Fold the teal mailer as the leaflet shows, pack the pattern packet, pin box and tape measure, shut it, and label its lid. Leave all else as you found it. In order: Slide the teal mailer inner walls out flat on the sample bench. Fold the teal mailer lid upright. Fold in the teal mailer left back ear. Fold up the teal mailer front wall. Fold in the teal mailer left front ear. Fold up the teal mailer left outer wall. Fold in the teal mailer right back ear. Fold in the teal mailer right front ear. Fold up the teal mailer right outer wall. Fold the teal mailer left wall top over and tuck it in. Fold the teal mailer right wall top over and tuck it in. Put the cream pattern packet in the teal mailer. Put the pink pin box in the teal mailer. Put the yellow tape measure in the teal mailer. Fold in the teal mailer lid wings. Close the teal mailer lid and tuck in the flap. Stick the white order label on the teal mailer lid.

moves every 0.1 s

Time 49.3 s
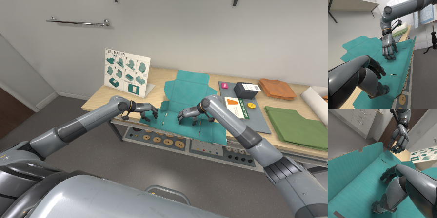C549 R538649348499600497403500523066t518504623i527588625m506586623r484589621e596597266 L482637350532594493415525453028t517475624i526431625m506431625r485431621e390589272

L487501500497485491500t500506500i501494500m500494500r499494500
L488501499499486492500t500501500i500499500m500499500r500499500
L490501495502490493500t500507500i501494500m500493500r499493500
L493502490506494493500t500509500i501491500m500491500r499491500
L495503485511498495500t500509500
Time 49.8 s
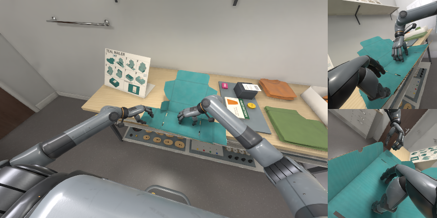C549 R538649348499600497403500524066t518504623i527589625m506586623r484589621e596597266 L475637347549587504435539435045t517484624i526423625m506422625r485422621e387590258

L496503481514500496500
L497503479516502497500
L498504478518504498500
L502504479517504499500
L508503482514503499500
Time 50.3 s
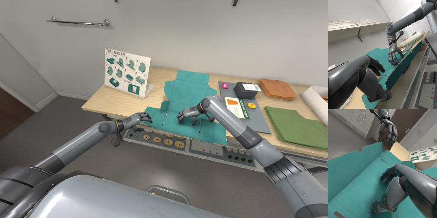C549 R539649348499600497403500524066t518504623i527589625m506586623r484589621e596597266 L474638336553580528435560453055t517489624i527418625m506418625r484418621e388593239

L521503487509502499500
L533504492
L526502497501501500500
hold
L502501501
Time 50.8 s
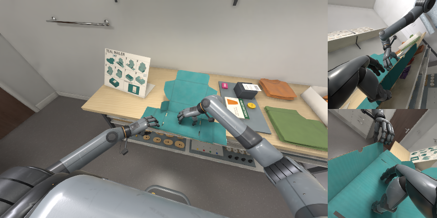C549 R538649348499600497403500523066t518504623i527589625m506586623r484589621e596597266 L484638331554577534435564460055t517489624i527418625m506418625r484418621e390596238

hold
hold
L500501502
hold
L503498510500502500500
L508491528500505500500
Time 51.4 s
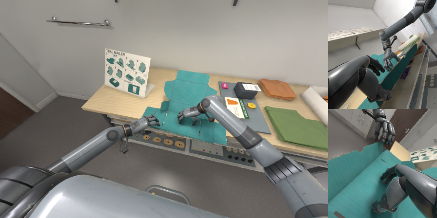C549 R539649348499600497403500524066t518504623i527589625m506586623r484589621e596597266 L485637334555577533434564461055t517489624i527418625m506418625r484418621e391596239

L513489541499506500500
L515493540499504500500
L519497532
L525499525
L529501516t500498500
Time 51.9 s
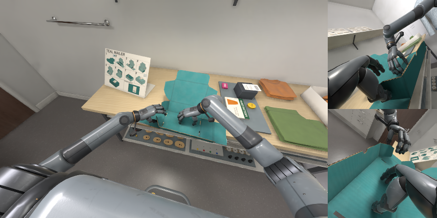C549 R539649348499600497403500524066t518504623i527589625m506586623r484589621e597597266 L496634350557577529432564464056t517490624i527418625m506418625r484418621e396602259

L531501505
L530501496
L529500491t500498500
L513500494
L483500503t500498500
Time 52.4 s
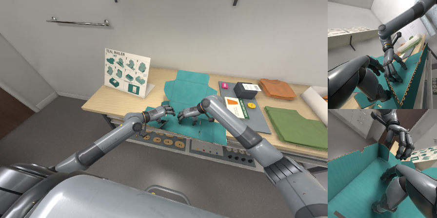C549 R538649348499600497403500524066t518505623i527589625m506586623r484589621e596597266 L507634348557577529432564464054t517488624i527418625m506418625r484418621e404609260

L461500511
L454500514e471470503
L464500512t500501500e484484496
L483500506
L497500503
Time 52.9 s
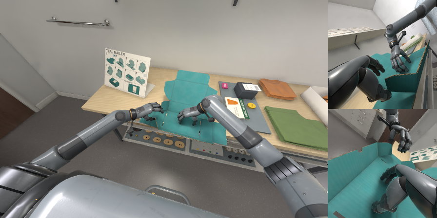C549 R538649348499600497403500524066t518504623i527589625m506586623r484589621e596597266 L490633352557576530432565464054t516488624i527418625m506418625r484418621e393598261

hold
hold
hold
L481508490501499498500t500502500i500498500m500498500r500498500
L462514478502499495500t500503500m500497500r500497500
L453516472503499494500t500508500i501492500m500492500r499492500
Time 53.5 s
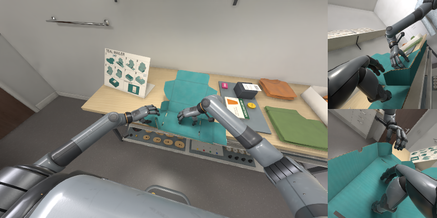C549 R538649348499600497403500523066t518504623i527589625m506586623r484589621e596597266 L482635347559574532435567465057t516490624i527416625m506416625r484416621e393600250

L453516473504499494500t500503500i500498500m500498500r500498500
L455520476503499494500t500506500i501494500m500494500r499495500
L459524480502500494500t500503500i500498500m500498500r500498500
L465531485502502494500t500508500i501492500m500492500r499492500
L471539491502503495500t501503500i500498500m500498500r500497500
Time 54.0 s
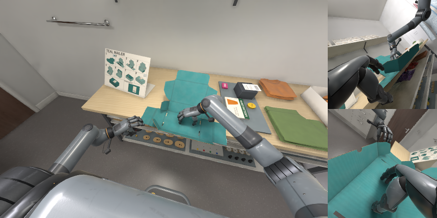C549 R538649348499600497403500524066t518504623i527589625m506586623r484589621e596597266 L461644335566566537442575468071t516497624i528410625m506410625r484410621e402606230

L478548497502505496500t501507500i501494500m500493500r499493500
L484553502501506496500t500503500i500497500m500497500r500497500e513516531
L490552507501506496500t500508500i501492500m500492500r499492500
L495546510501506498500t500511498i501489498m500488499r499490499
L506531515500504499500t500515495i501486495m500484496r499485496
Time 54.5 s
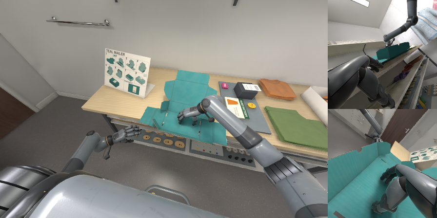C549 R539649348499600497403500524066t518504623i527589625m506586623r484589621e597597266 L453671334575557532447582478095t517509623i529397624m506398625r482398621e411615245

L515516519499503500500t500517493i502484492m500483493r499487495
L516500520499505501500t500513494i501487492m500488493r499489494
L513487518499509502500t500499500i500498499m500501501r500499500
L508476515499514503500t500501499i500497497m500499499r500497498
L505469513499517502500t500500499i500498497m500501500r500499499
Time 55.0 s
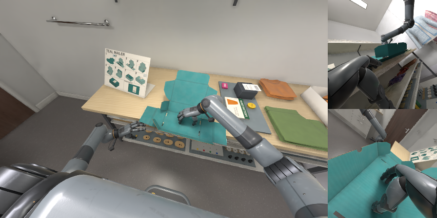C549 R538649348499600497403500524066t518504623i527589625m506586623r484589621e596597266 L460669343579558520443581486096t517521618i530388621m506385620r481385617e413615259

L505466513499519502500m500498499r500497498e489487530
L508466512499519502500t500499500i500501499m500501501r500502501e491486531
L512466511499518502500i500503501m500499500
L515467509499516502500t500492503i499510505m500501500r501505504
L518468507500514502500t500479506i499516506m500504500
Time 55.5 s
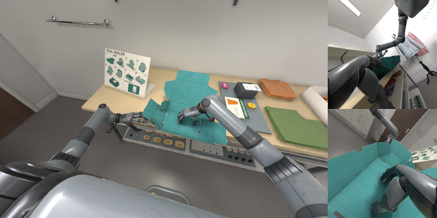C549 R538648348499600497403500524066t518504623i527589625m506586623r484589621e597597266 L464650347579562494439579505096t517520617i530389620m506386620r481386617e410608274

L521470505500512502500t500475507i499518506m500506501r501507504
L526473503500510503500t501468505i499521505m500508502
L529477503501508505500t501474502i499517504m500509503r501507502
L533482502502505508500t501478500i499515503m500508503
L537487501502503511500t501478500i499512500m500515503r500506500
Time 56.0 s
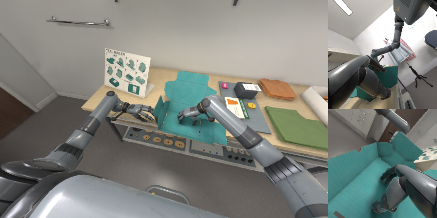C549 R539648348499600497403500524066t518504623i527589625m506586623r484589621e597597266 L478636347571568482434573517056t518480625i527417628m506399623r482397621e411606280

L539495501503503514500t499525499i502484496m500501501e501494510
L539502501504503515500t499529499i502482496m500501500r501506499e504493514
L537508501505503515500r500505499e507495514
L533510500505503514500m500499500r500503500
L521508500503502509500r500499500
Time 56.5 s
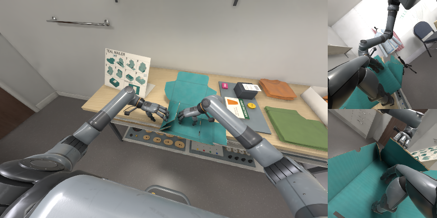C549 R539649348499600497403500524066t518504623i527588625m506586623r484589621e597597266 L496637347549586484419552527081t517502624i528405625m506405624r483405621e414603287

L510505501501500504500i500497500
Lm500495501r500499500
R501513497 Li500497499
Lm500494501
Lm500493501
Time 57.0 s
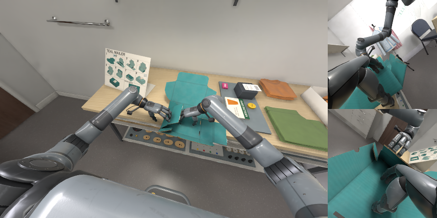C549 R539649348499600497403500524066t518504623i527588625m506586623r484589621e597597266 L498637347547587485418549528083t517503624i528402624m506406624r483403621e414603288

Li500501500
Lm500492501
R500513498 Lm500492501
Lm500492501
Lm500492501
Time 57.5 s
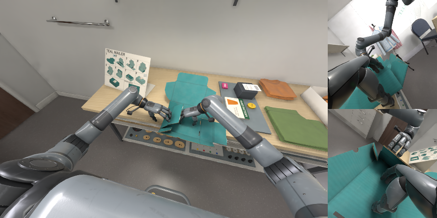C549 R539649348499600497403500524066t518504623i527588625m506586623r484589621e597597266 L498637347547587485417549527083t517503624i528403624m506405625r483403621e414603288

Lm500491501
Lm500492500
Lm500492500
hold
hold
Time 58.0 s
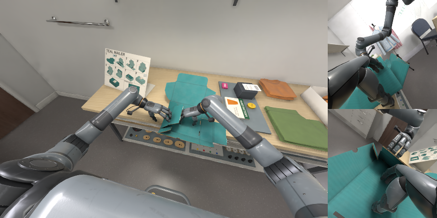C549 R539649348499600497403500524066t518504623i527588625m506586623r484589621e597597266 L498638347547587485417549527084t517503624i528403624m506402625r483403621e414603288

Lm500493499
Lm500494499
hold
hold
Lm500497500
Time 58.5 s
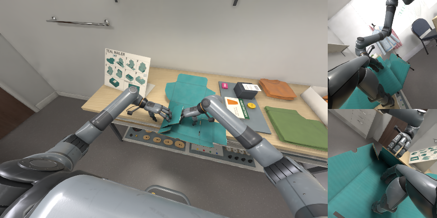C549 R539649348499600497403500524066t518504623i527588625m506586623r484589621e597597266 L498638347547587485417549527085t517503624i528403624m506400624r483403621e414603288

L498495503499500500500
L490477510498500497500m500498500
L481462515499499497500i500502500m500499500r500501500
L476458517501499503500t500495501i500504501m500502500
L477462515502499510500t500486501i499509501m500505500r500502500
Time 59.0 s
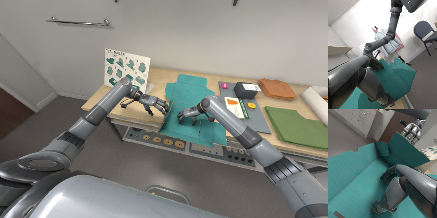C549 R538649348499600497403500523066t518504623i527589625m506586623r484589621e596597266 L491624352548587485417550526084t517503624i528405625m506400624r483404621e410599290

L482465514504499515500t501474500i499515501m500509500r500502500
R501511497 L489467513505499517500t501474499i499515500m500509500r500504500
R501506497 L500469511505499518500t502469494i499518498m500513499
R501500497 L512473509505498517500t499515499i501492499m500503500r500505500
R500493497 L524478505505498515500
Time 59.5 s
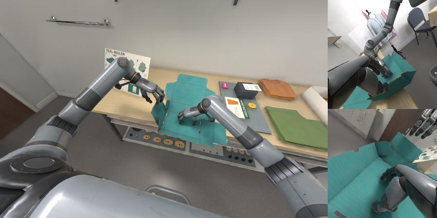C549 R539648347499600496403500524066t518505623i527589625m506587623r484589621e597597265 L486608357522597493407523527032t518468622i526426624m506414624r483408621e407586299

R504488497498503500500t500509500i499491499m500496500r501492500 L533485500505499512500i501487500
R515488496498510501500t501524498i499483499m500490499 L542495495505499507500
R525492493497516502500t499501500i500501500m500499500r500499500 L547507491504500503500e521501513
R529493492497518502500t499497500i500501500m500498500r500498500 L545519491503500502500
R530493493497519502500m500500501 L538531492501500502500
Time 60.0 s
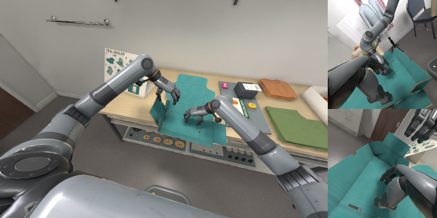C549 R546643345496600493408499539049t517516623i527581625m506583624r484584621e603597257 L505605355506600501404506527068t516495623i527411625m506411624r484411621e418583308

R529494494497519502500 L528542494499500502500
R528495495496519502500 L521550496499500502500
R529496496495518503500 L515554497499500501500
R531498496494517504500 L510554498499500500500
R532500497494517505500 L504553499
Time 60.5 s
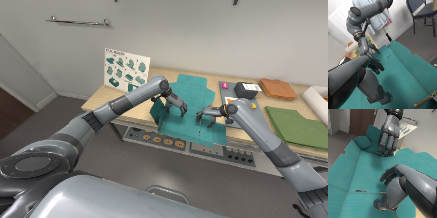C549 R563640341487598487429500571053t517512623i527581624m506582625r484582621e610596246 L518632353502600499404502526068t516495623i527411625m506411624r484411621e427592306

R532501499493517505500 L501546499
R532502499492517506500 L499535499
R531501500492516506500 L499524499
R532502499493516506500 L499518500
R531502499493516506500 L499514500
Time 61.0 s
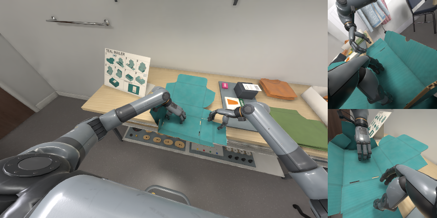C549 R580640341471594481455504589053t517512623i527581624m506582625r484582621e613595241 L519647353502600500404502526069t517497623i527411625m506411624r484411621e429597304

R529503500493515506500 L498515500
R522503502495511504500
R511503503497506502500 Lt500497501
R503502503 Lm500499501
Li500499500
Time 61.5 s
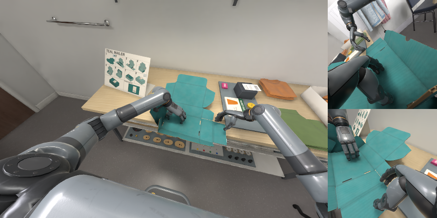C549 R589641341462590480470508595053t517512623i527581624m506582625r484582621e614594240 L519648354501600501404501526070t517498623i527412624m506411624r484411621e430597305

Lt500496501
Lm500498501
Li500499501
R500502504 Lt500495500
R500502505
Lt500497500i500501500m500500501
R501502503 Lt500492501i500505500m500502500
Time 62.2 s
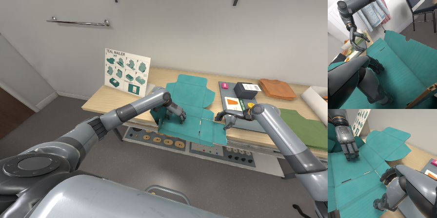C549 R589641342462590480470508595053t517512623i527581624m506582625r484582621e614594241 L519647354502600501404501526070t517497623i527411625m506411625r484411621e430597305

Lt500487501i499507500m500504500
Lt500489501i500506500m500503500
R501502506500503499500 L497515500499500500500t500490500i500505500m500502500
R506504516499510497500 L498515500499500501500t500489500
R510505524498516495500 L498515500499500502500t500490500
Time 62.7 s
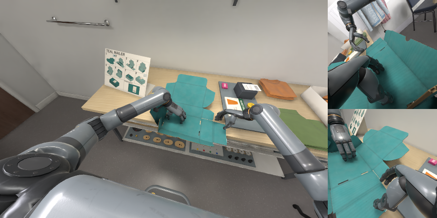C549 R590641343462591481473509596053t517512623i527581624m506582625r484582621e613595241 L519647354501600501403501526069t517497624i527412625m506412624r484411621e430597305

R511505528498518494500 Lt500492500i500503500m500501500
R509506527498518494500 Lt500494500i500502500
R503506526498516494500 Lt500496500i500501500m500499500
R494506523499512495500 Lt500497500
R478506517500507497500 Lt500498500
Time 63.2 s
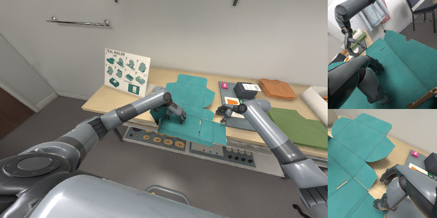C549 R593643356467594488504514599053t517512623i527581624m506582625r484582621e610596249 L520648354501600501404501526067t516495623i527412624m506412624r484411621e430596305

R470505507500503499500 Li500500501
R474500493500501500500
R482497483501500503500 Lt500499501
R490497482503500508500
R495498486504499513500
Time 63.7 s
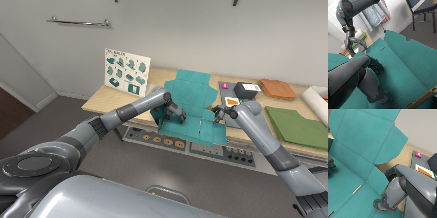C549 R581643353463593493508511599054t517512623i527582624m506582625r484582621e609599243 L520647354501600500404501526067t517495624i527412625m506412624r484411621e430596305

R498499490506499517500 Li500499500
R499500491507499518500
R499500491506498518500 Lt500498500i500499500
R496500489505498516500
R488500485504499511500i500498501 Lt500499500
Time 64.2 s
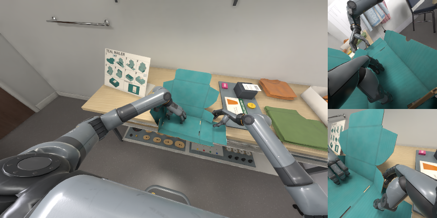C549 R579641347439579500504503600054t517512623i527583625m506582625r484582621e608603233 L520647354501600500404500526067t517495624i527412625m506412624r484411621e430596305

R480501484502500506500
R473501489i500497500
R470502497
R473502506i500498500
R476502511i500499500
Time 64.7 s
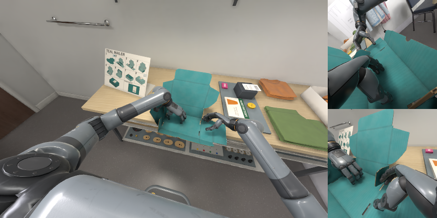C549 R565641342433574503504500600053t516511623i527580625m506582625r484582621e605607227 L520647354501600500404501526067t517495624i527412625m506412624r484411621e430596305

R478501513
R487500506i500501500
R508498487
R523496473
R523496474i500501500
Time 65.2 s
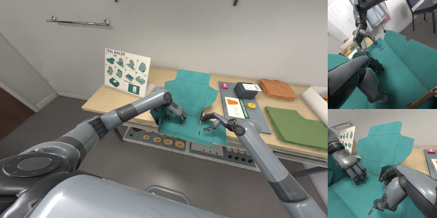C549 R564639338433574503504500600053t516511623i527580625m506582625r484582621e606606224 L520647354501600500404500526067t517495624i527412625m506411624r484411621e430596305

R515498484
R507500495
hold
R500502502
R500502502
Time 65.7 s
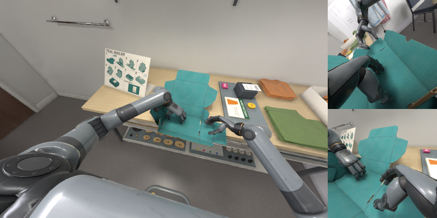C549 R568639333433574503504500600053t516511623i527581625m506582625r484582621e607605219 L520647354501600500404501526067t517495624i527412625m506412624r484411621e430596305

hold
hold
R501501503500500500500e490509500
Re480517500
Re476520500
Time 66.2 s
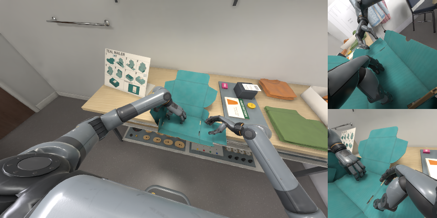C549 R568638333433574503504500600053t516511623i527581625m506582625r484582621e603608219 L520648354501600500404501526067t517495624i527412625m506412624r484411621e430596305

Re475519502
Re477517503
hold
hold
hold
hold
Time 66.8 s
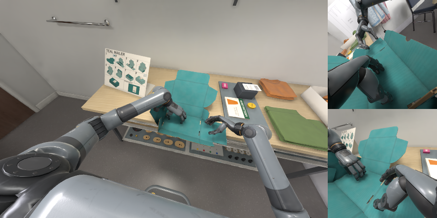C549 R568638333433574503504500600053t516511623i527581625m506582625r484582621e595614219 L520647354501600500404501526067t517495624i527412625m506412624r484411621e430596305

R504501496505498495500
R509500489511495490500i500501500r500501500
R511499486514494488500
R510499486514494488500
R509500487514494488500
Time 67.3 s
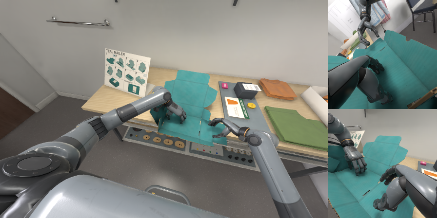C549 R572638328446583513494481598054t516511623i527582625m506582625r484582621e596613210 L520647354501600500404501526067t517495624i527412625m506412624r484411621e430596305

R508501486514494489500
R505502485514495490500
R501502484514495490500
R497502482515495491500e488495470
R494503481516496491500
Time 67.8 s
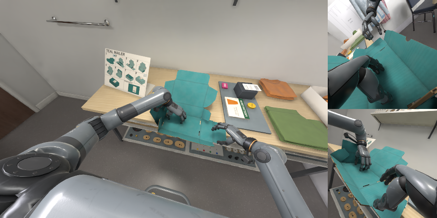C549 R575638320460587530480460590054t516511623i527582625m506582625r484582621e593609195 L520647354501600500404501526067t517495624i527412625m506412624r484411621e430596305

R492503480517496492500
R491503480517496493500
R488504483515496493500
R484504488513497494500
R475504500508498496500
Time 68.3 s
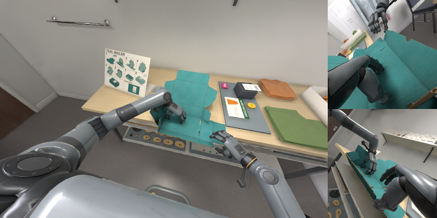C549 R569639309470578554466438571054t516511623i527582625m506582625r484583621e586605180 L520647354501600500404501526067t517495624i527412625m506412624r484411621e430596305

R470502512504499498500
R481495526
R496489535
R503491539
R502496538e501517536
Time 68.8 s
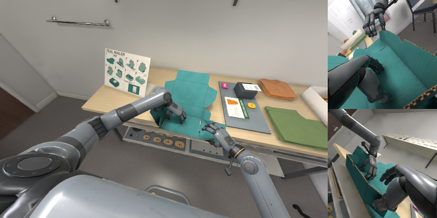C549 R561636319470577557464436568055t517510623i527582625m506582625r484583621e584612191 L520647354501600500404501526067t517495624i527412625m506411624r484411621e430596305

R495499536e495516534
R486501532e490515530
R479501524t500502501e484513522
R475501516e480511514
R473501510t500503500e478509509
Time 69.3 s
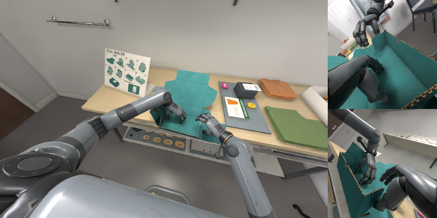C549 R554635334470577557464436568055t516510624i527582625m506582625r484583621e578620205 L520647354501600500404501526067t517495624i527412625m506412624r484411621e430596305

R478502506e481506504
R504501497e502498495
R532500489t501501500e525488486
R545499485e535483483
R542498487t501499500e531483485
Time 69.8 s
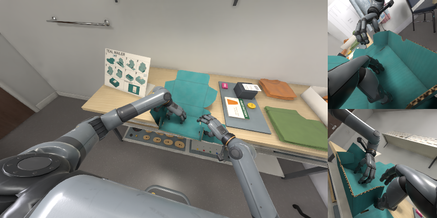C549 R558634331471577557465436568052t517513624i527582625m506582625r484583621e582617201 L520648354501600500404501526067t517495624i527412625m506412624r484411621e430596305

R525500493e518490491
Re506496498
Rt500499500
hold
hold
R501501502
